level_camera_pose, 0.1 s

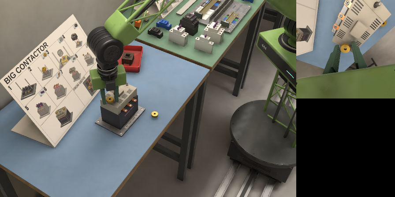R -125 896 865, 0 100 0, 96 0 27, 32. Base. Camera 1024, 1 71 70, 100 -1 0
R469724466500600500596500527032 B500500500

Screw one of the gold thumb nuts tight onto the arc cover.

R469724466500600500581500558032
